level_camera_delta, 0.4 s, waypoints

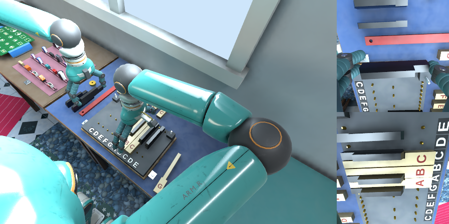R -70 545 304, 0 100 -1, -58 -1 -81, 126, tips 0 -90 136, 12 88 137, -12 88 137. L -253 525 442, -2 100 0, 66 1 75, 92, tips 0 59 145, 12 -47 147, -12 -54 147. Base. Camera 619, 5 82 57, 100 -7 0

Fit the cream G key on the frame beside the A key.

R570490420499502502500t500499499i500501499m500501499 L610500450499498499482t500490501i500504500m500510500 B499500500
